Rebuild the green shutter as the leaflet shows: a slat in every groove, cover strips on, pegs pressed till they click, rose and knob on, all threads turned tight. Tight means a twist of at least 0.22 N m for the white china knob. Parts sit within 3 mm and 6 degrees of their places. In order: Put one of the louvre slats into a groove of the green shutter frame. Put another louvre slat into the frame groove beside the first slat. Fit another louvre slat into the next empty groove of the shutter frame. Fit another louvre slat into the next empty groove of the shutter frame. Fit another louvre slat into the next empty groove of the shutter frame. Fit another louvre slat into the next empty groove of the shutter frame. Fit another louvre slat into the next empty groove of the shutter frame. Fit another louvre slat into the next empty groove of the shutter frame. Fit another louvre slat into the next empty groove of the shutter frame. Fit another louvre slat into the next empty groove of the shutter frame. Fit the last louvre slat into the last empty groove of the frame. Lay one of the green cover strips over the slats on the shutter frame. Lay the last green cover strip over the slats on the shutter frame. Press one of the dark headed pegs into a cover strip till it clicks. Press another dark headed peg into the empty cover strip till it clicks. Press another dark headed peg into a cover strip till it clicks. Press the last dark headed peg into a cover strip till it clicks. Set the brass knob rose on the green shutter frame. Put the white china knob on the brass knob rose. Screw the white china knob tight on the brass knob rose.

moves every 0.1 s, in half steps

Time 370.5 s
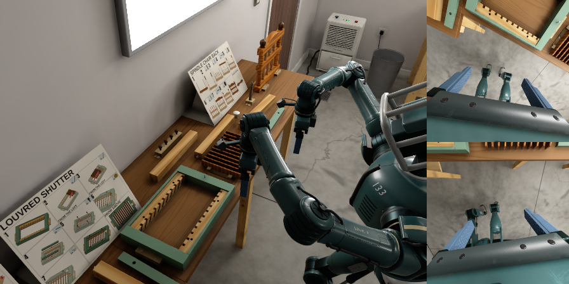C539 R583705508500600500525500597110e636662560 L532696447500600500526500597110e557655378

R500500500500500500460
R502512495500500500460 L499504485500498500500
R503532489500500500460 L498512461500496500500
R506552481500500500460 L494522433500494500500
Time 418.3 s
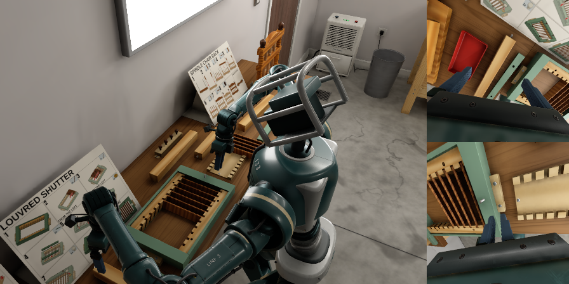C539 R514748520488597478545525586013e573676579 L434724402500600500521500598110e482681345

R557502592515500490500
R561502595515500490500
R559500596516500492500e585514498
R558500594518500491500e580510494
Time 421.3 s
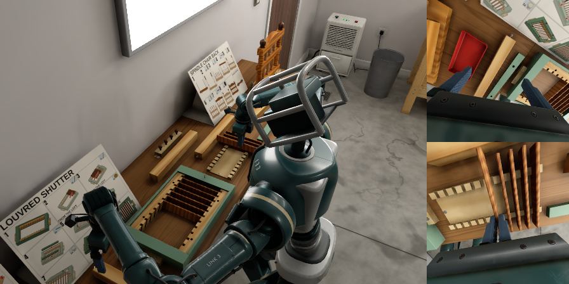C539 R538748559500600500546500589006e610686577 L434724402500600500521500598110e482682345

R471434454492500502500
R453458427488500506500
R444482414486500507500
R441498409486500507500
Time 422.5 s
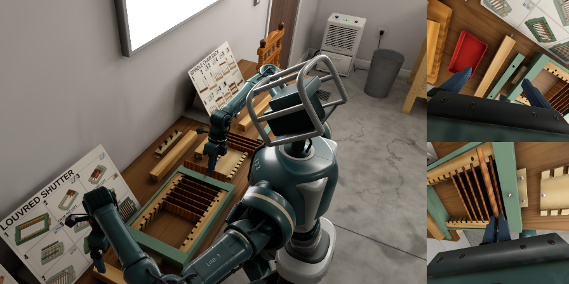C539 R503741503485595471544533584006e561674575 L434724402500600500521500598110e482681345

R441502409484500508500
R440500407485500510500
R441502409487500509500
R439506410487502509500
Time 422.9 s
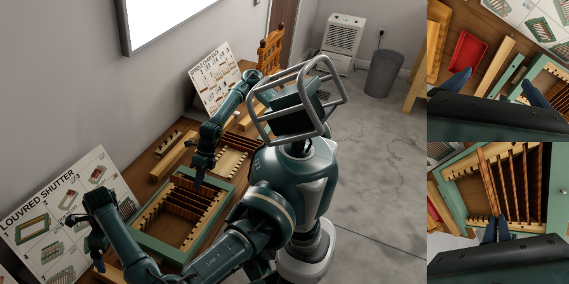C539 R491741482480590461541544580006e543676566 L434724402500600500521500598110e482681345

R449524423489502510500e436518455
R459540438492502511500e446524458
R473546462497502508500e466522473
R486544482500502504500
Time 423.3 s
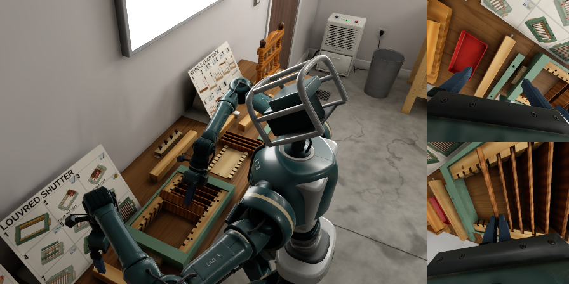C539 R483750470475587458540549577006e532680557 L434724402500600500521500598110e482681345

R493528495500502504500
R497508499
hold
hold
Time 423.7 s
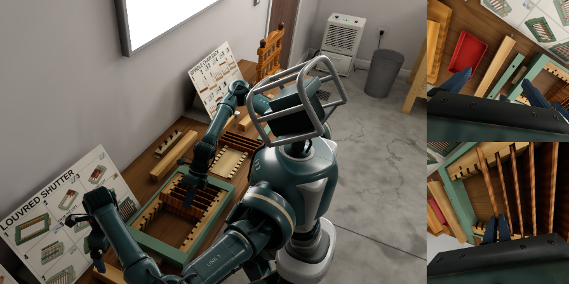C539 R483752470473587458540550577006e531682557 L434724402500600500521500598110e482682345

R500508496
R500514491
R499518489
R497518490499500498500
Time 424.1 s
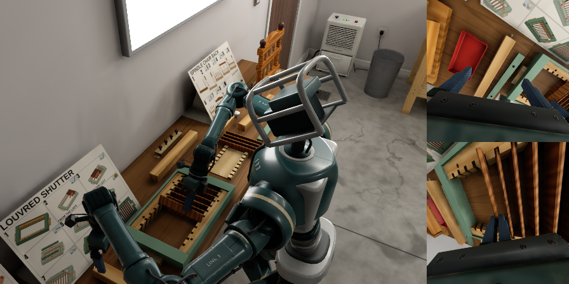C539 R483755468473587458540550577006e529684555 L434724402500600500521500598110e482682345

R494522489498498496500
R492526489497498495500
R491528487497498495500
R491528487
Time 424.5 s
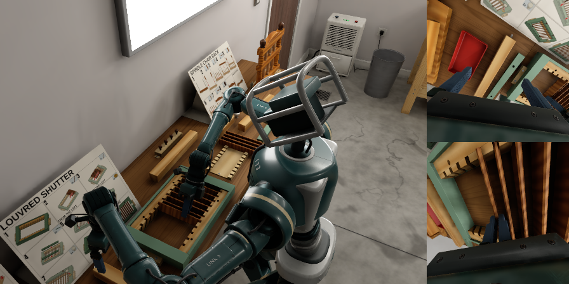C539 R481760465477587456540550577006e527688553 L434724402500600500521500598110e482682345

R494516492
hold
R500500500
hold
R500500500500500500510
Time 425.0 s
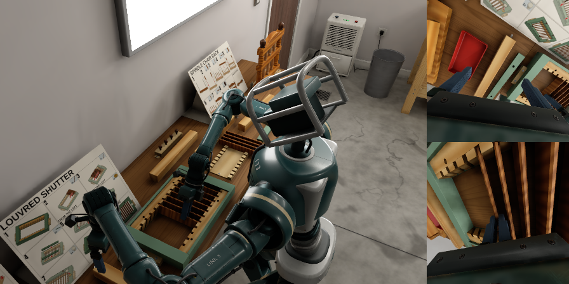C539 R481762465477587456540550577006e526689551 L434724402500600500521500598110e482682345

R500500500500500500507
hold
hold
R501496502
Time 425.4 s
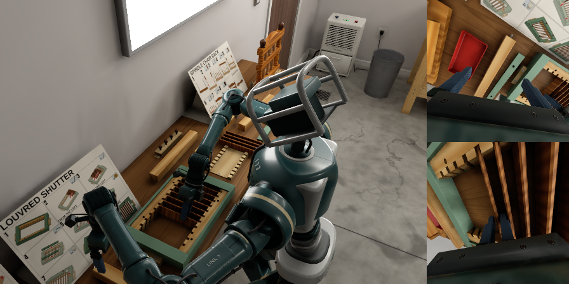C539 R481762465477587456540550577013e526689551 L434724402500600500521500598110e482682345

R505476509
R510454520
R520438535502500499500
R530438550504500498500
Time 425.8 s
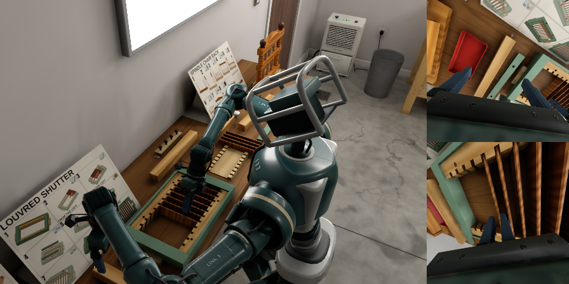C539 R483753469477587457541549577013e530684556 L434724402500600500521500598110e482682345

R541458569507500496500e556460547
R553486585512500494500e563472548
R557500592513500491500e571482549
R557502592511498492500e575490544
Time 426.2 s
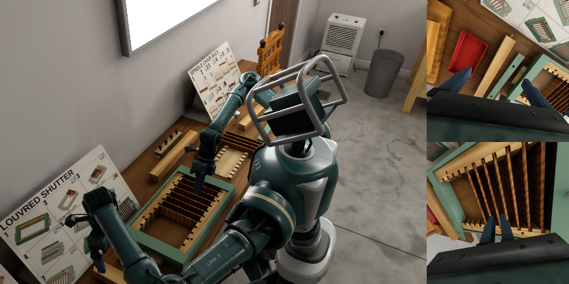C539 R492748484479590462542543580013e544678567 L434724402500600500521500598110e482681345

R557502592514498493500e578490541
R560502593514500493500e581492534
R560502593513500491500e586494532
R558502594513500491500e588498526
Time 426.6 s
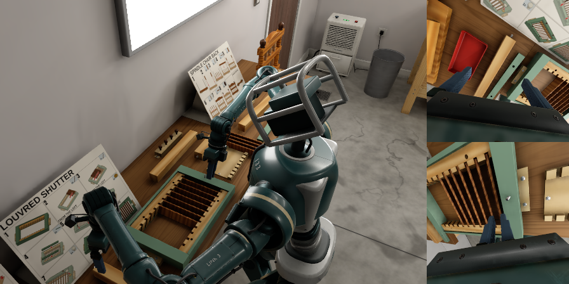C539 R506748507485595472544532584013e562676576 L434724402500600500521500598110e482681345

R558502594513500491500
R557500592514500493500
R557502592514500493500
R558502594514500493500
